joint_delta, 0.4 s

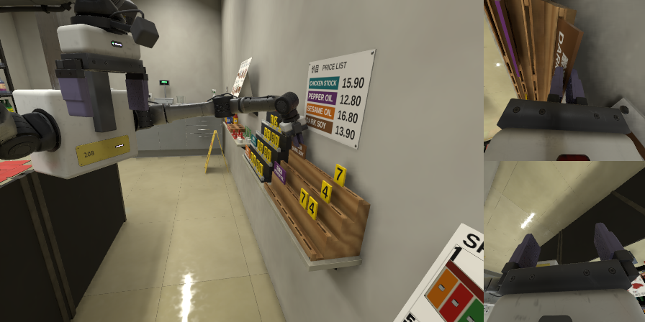R joints 141 41 -123 85 -54 97 -144, 518 -294 420, 0 0 -100, 0 -100 0, 94. L joints 98 38 -92 58 77 -82 143, 721 390 231, 32 20 -93, 79 49 37, 10. Torso joints 254. Base. Camera 849 -563 454, -35 88 -31, 93 38 2

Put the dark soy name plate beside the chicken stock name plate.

R499499500498500500500500 L507491504480505486485497 B500500500
